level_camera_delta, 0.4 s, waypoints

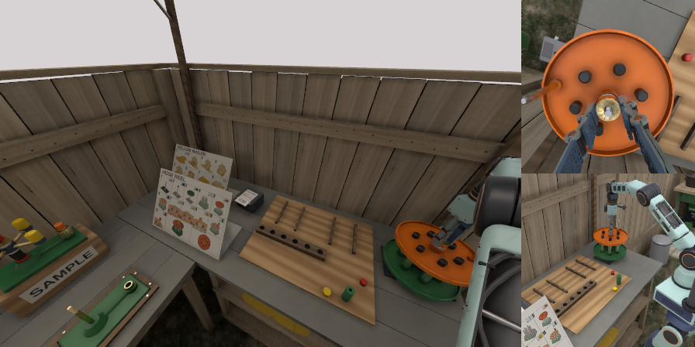R 621 518 356, 0 100 0, -99 0 -15, 34. Base. Camera 728, 0 57 82, 100 0 0

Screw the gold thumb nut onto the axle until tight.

R499500502500542500510 B500500500
